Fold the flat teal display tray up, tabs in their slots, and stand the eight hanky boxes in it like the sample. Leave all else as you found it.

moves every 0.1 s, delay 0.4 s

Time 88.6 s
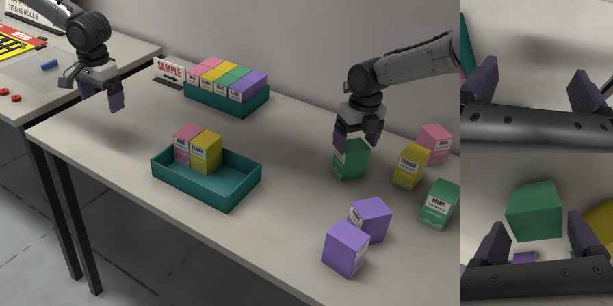C538 R578661454500600500596500528077e609561400 L425645477500600500419500559094e362560512

hold
R500499500500500500497
hold
R500500500500500500497
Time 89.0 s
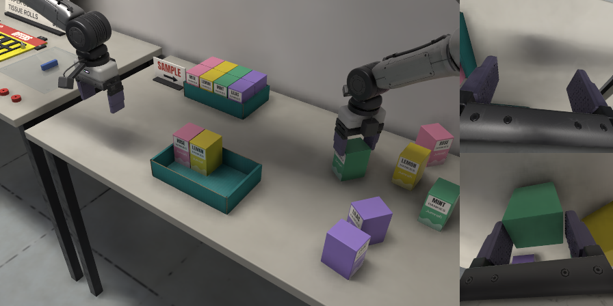C538 R579663454500600500596500528071e608562401 L425645477500600500419500559094e362560512

hold
R500500500
R500498500
R500491500
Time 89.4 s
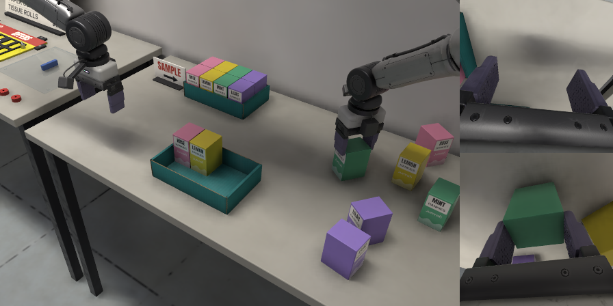C538 R578663454500600500596500528066e608562401 L425645477500600500419500559094e362560512

R500481500
R501467500
R501455500e512475491
R500450500
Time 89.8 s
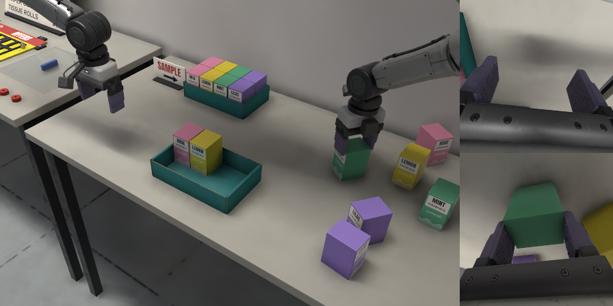C538 R578663454500600500596500528065e608562401 L425645477500600500419500559094e362560512

R496452500500499500500
R479462499500494500500
R462473498500488500500
R449487498499484500500
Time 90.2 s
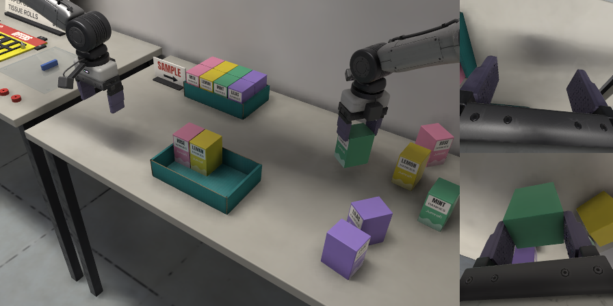C538 R578649454500600500596500528065e612555397 L425645477500600500419500559094e362560512

R444496497499483500500
R442500497500483500500e486535523
R442500496500483500500e482537525
R442500497500483500500e478539527
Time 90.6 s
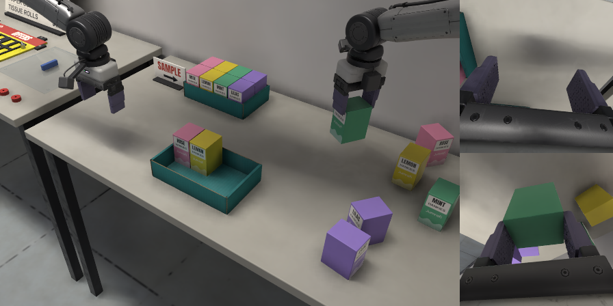C538 R570632454500600500593500537065e613550395 L425645477500600500419500559094e362560512

R442500497500483501500e473539528
R442501497500483501500e468539529
R443503496500484500500e464538528
R448505497500488500500e462534524
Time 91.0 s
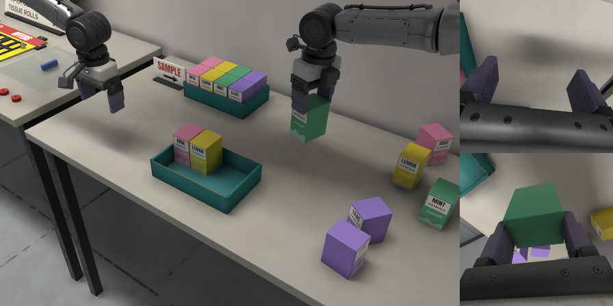C538 R546631453501600500581500559065e608564404 L425645477500600500419500559094e362560512

R454507497500494500500e463529518
R458510497500498500500
R463510497
R477506498
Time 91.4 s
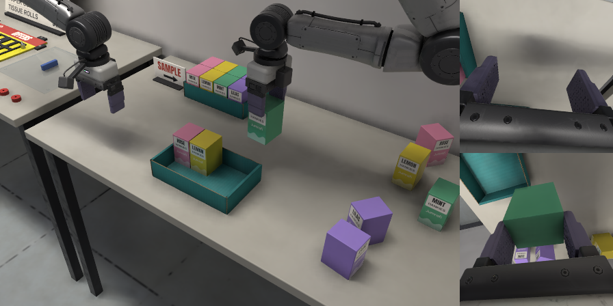C538 R520632452500600500563500577065e594581417 L425645477500600500419500559094e362560512

R493502500500500501500
hold
hold
hold
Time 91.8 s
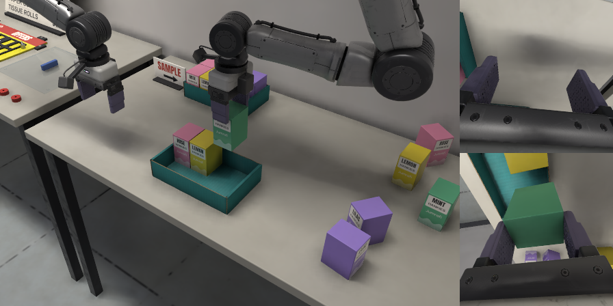C538 R502636451500600500559500581065e578592423 L425645477500600500419500559094e362560512

hold
hold
R501500500
hold
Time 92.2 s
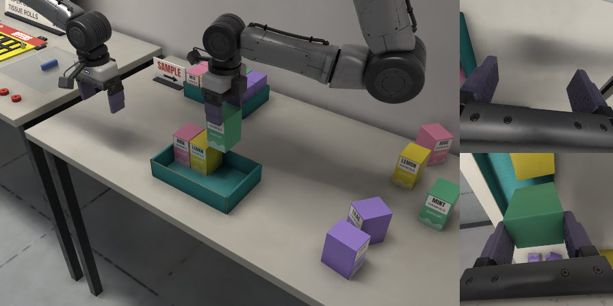C538 R500636451500600500559500581065e577593423 L425645477500600500419500559094e362560512

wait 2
R500513501
R500526501
R500532500
R499533501
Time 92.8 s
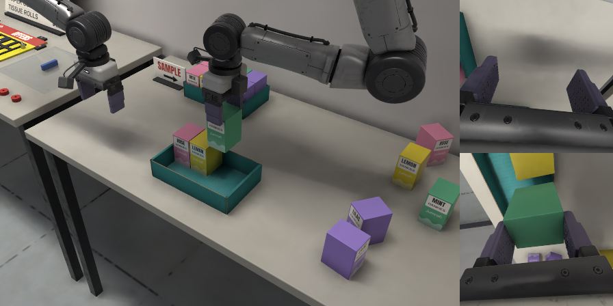C538 R500636451500600500559500581065e577593423 L425645477500600500419500559094e362560512

R499532503
R499529504e495502505
R500524504
R500519504
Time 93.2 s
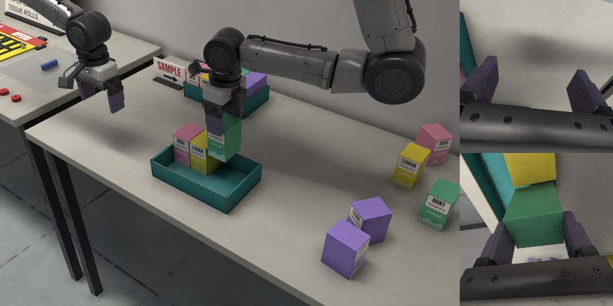C538 R500646451500600500559500581065e577593422 L425645477500600500419500559094e362560512

R500512502
R500507500500500500515
hold
R500501500
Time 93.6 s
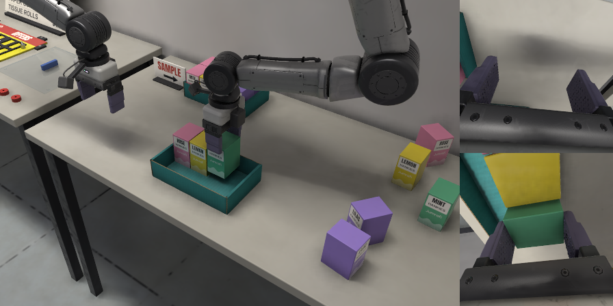C538 R500658452500600500559500581065e574594423 L425645477500600500419500559094e362560512

hold
hold
hold
hold
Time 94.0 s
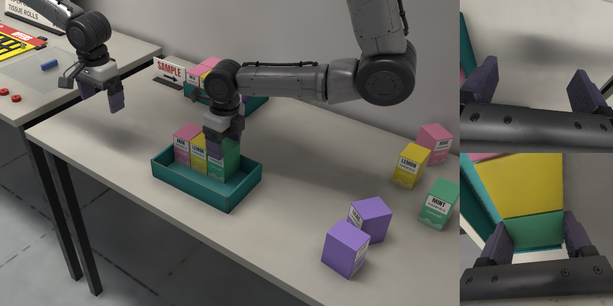C538 R500662453500600500559500581065e573595424 L425645477500600500419500559094e362560512

hold
R500490500
R502480498500499500500
R511473488500493500500
R522471476500485500500
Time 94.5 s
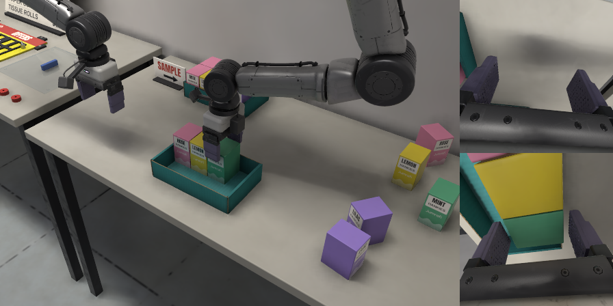C538 R500662453500600500559500581080e573595424 L425645477500600500419500559094e362560512

R533482464500478499500e538477488
R540495456500474499500e541472485
R542502452500472500500
R543502451500471500500e535466467
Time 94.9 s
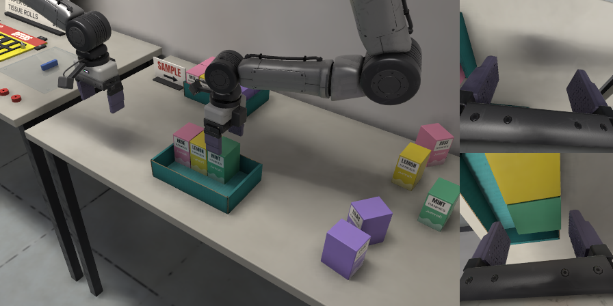C538 R501655451499600500555500583080e577593422 L425645477500600500419500559094e362560512

R543502452499471500500e529463453
R542502452499472500500e522460446
R542503452500472500500e518457447
R542502452500471500500e514456453
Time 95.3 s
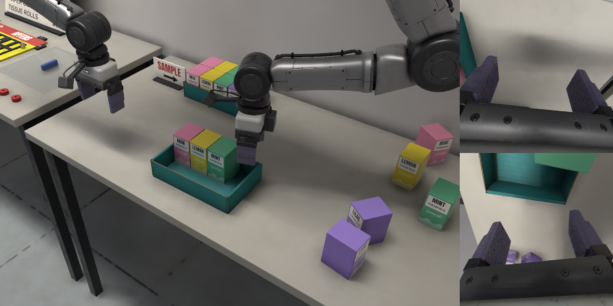C538 R517651433500600500522500598080e593582415 L425645477500600500419500559094e362560512

R543502453500471500500e512456461
R543502453500471500500e509458468
R543502453500471500500e506460472
R539502456500474500500e505466480
